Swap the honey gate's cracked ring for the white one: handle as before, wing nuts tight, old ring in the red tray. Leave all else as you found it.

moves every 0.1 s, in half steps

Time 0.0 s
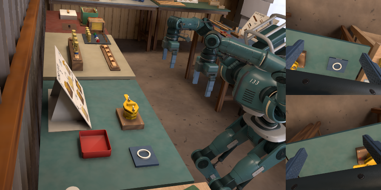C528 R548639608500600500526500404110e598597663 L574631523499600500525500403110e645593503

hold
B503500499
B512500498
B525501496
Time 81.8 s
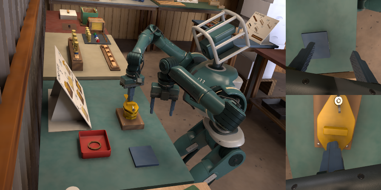C528 R501675561500600500418500443000e522609633 L534657508500600500600500494070e583621454

R453502512500474500500
R469502534500474500500
R486500547499472503500
R513500544498472501500e505494547
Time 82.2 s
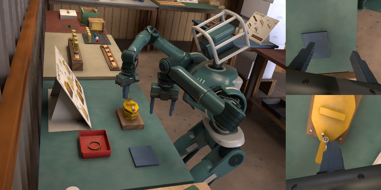C528 R496675566500600500430500429000e520612638 L534657507500600500600500494070e583621454

R529500535500476500500
R525500523502484499500
R511500507
hold
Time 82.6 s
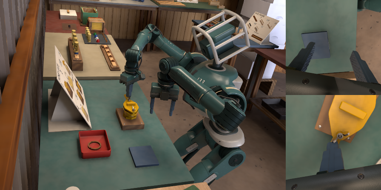C528 R500675571500600500439500421000e521611644 L534657508500600500600500494070e583621454

hold
R520500491500490500500
R537500479500478500500
R532500464500472500500
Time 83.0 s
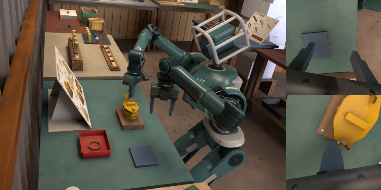C528 R504675569500600500447500415000e521610643 L534657508500600500600500494070e583621454

R516500454500472500500
R488500458500472500500
R467502465499472498500
R454502488500472500500
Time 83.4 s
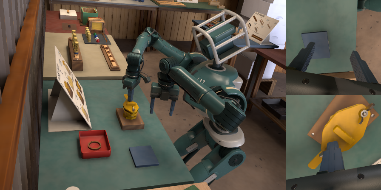C528 R501675561501600501466501406000e519613634 L534657507500600500600500494070e583621454

R456502513498472501500
R465500535498474501500
R486500547500474500500e501500542
R513500544501472502500
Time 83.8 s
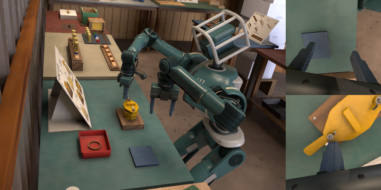C528 R496675567500600500486500401000e518615639 L534657507500600500600500494070e583622454

R533500535500472500500
R544500512502472499500
R545500489502472499500
R535500467502472499500
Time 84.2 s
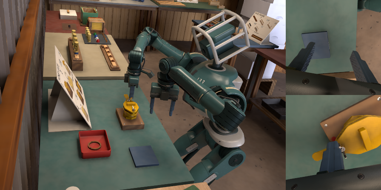C528 R504675569500600500507500400000e519615643 L534657508500600500600500494070e583622454

R512500456499474498500
R490502453499472498500
R469502464500472500500
R456500489498474501500
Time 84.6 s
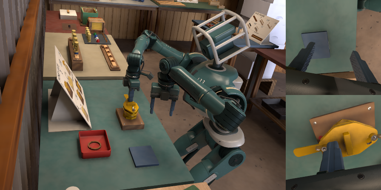C528 R502676561500600501527501404000e517617635 L534657507500600500600500494070e583621454

R451500512498474501500
R467502534500472500500e498506526
R486502547501472502500
R510500547501474502500
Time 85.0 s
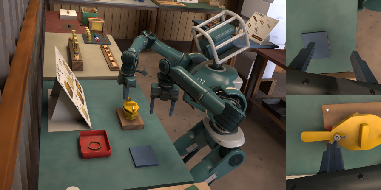C528 R496676566500600500544500410000e517619639 L534657507500600500600500494070e583622454

R532500533500472500500
R546498512500472500500
R547500488500472500500
R531500466502472499500
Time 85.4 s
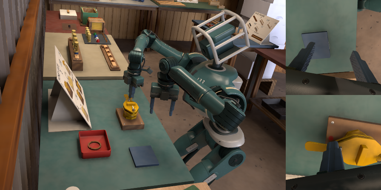C528 R504676569499600500563500422000e517619644 L534657508500600500600500494070e583622454

R516502452501472497500
R487500456499474498500
R470500468500474500500
R477492482498484501500
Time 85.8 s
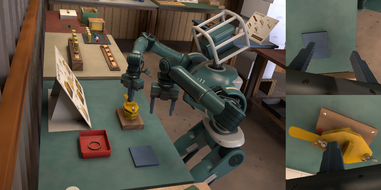C528 R502676561500600501577500436000e516621636 L534657508500600500600500494070e583622454

R497484497e505486496
R503480509e507482508
R499484515500500500526e504490511
R493490522e500500519
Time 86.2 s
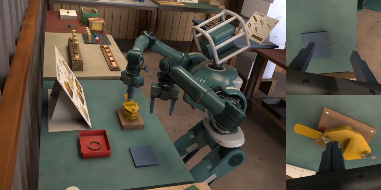C528 R502672563500600500577500436005e517618636 L534657508500600500600500494070e583621454

R491494524e501500523
R493498517
hold
hold
hold
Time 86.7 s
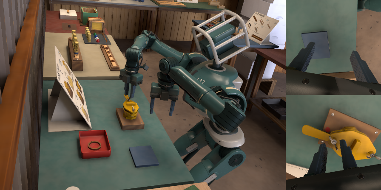C528 R500672566500600500577500436026e517618640 L534657508500600500600500494070e583622454

hold
hold
R502514499
R502526499
R500530500501500502500
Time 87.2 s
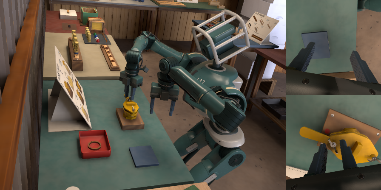C528 R501675566500600500577500436026e516620640 L534657508500600500600500494070e583622454

R500524500
R500514500
hold
hold
R502500499500500500474
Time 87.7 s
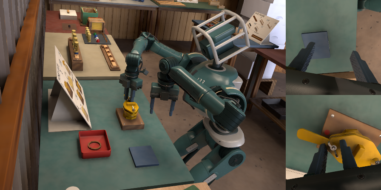C528 R501678566500600500577501436026e516621640 L534657508500600500600500494070e583622454

hold
R500500500
hold
hold
hold
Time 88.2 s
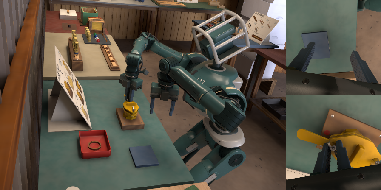C528 R501678566499600500577501436013e516621640 L534657508500600500600500494070e583622454

R500500500499522498500
R500500500500562500500
R500500500500592500500
R500500500500600500500e510476499
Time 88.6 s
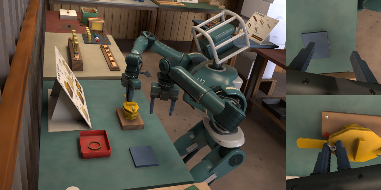C528 R501678566500600500555500417012e516620639 L534657508500600500600500494070e583622454

R500500500500602500500
R500500500501602502500
R500500500501600502500
R500500500500602500500e513476496
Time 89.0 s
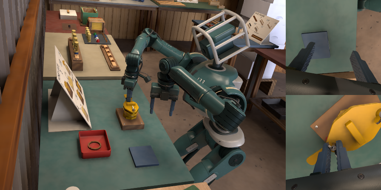C528 R501678566500600500474500404012e518615639 L534657508500600500600500494070e583621454

R500500500500602500500
R500498500500602500500
R500498500500602500500e515474493
R500498500500600500500
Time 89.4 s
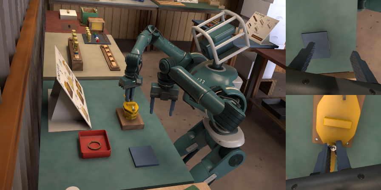C528 R501678566500600500420500440012e521610637 L534657508500600500600500494070e583622454

R500498500500602500500
R500498500500602500500e518472490
R500498500500604500500
R500498500500602500500
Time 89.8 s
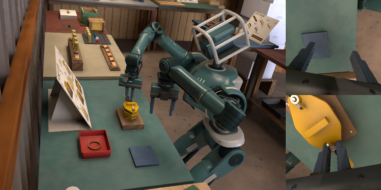C528 R501678566500600500401500510012e525604635 L534657508500600500600500494070e583621454

R500498500500582500500
R500498500500544500500
hold
hold
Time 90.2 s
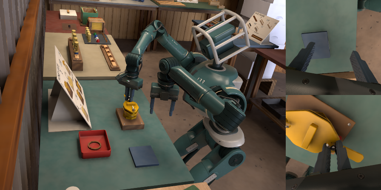C528 R501678566500600500415500552013e526602634 L534657508500600500600500494070e583621454

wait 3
R500496500
hold
hold
R500496500500504500515
hold
hold
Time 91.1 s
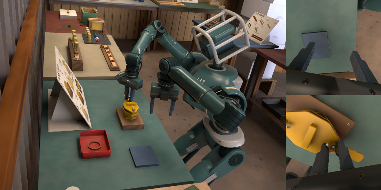C528 R501677566500600500415500553023e526602634 L534657508500600500600500494070e583621454

hold
R502488499
R502466499
R501450504e518480504
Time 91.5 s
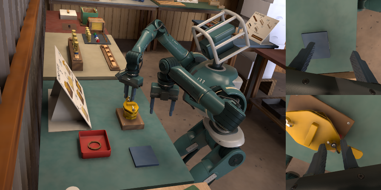C528 R501674565500600500416500554028e527601634 L534657508500600500600500494070e583621454

R504446511
R513450532500500500540
R527458561500500500540
R534466581500500500536
